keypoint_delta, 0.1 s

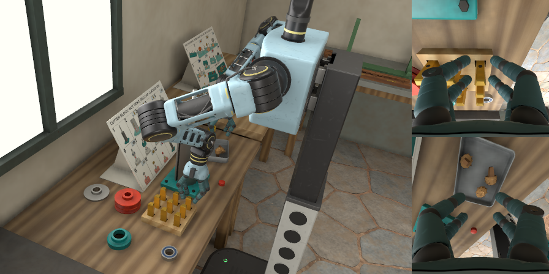R 149 823 1364, 0 100 0, 97 0 24, 44, tips 19 -30 131, 19 30 131, -19 30 131, -19 -30 131. L 45 886 1010, -8 98 -19, 93 0 -38, 29, tips 19 22 131, 19 -23 131, -19 -23 131, -19 22 131. Base. Camera 954, 6 53 85, 99 -11 0

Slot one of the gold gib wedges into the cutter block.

R500500500496500499504500501t500500500i500500500m500500500r500500500 L500500500496500502504500498t500497500i500503500m500510500r500489499 B500500500
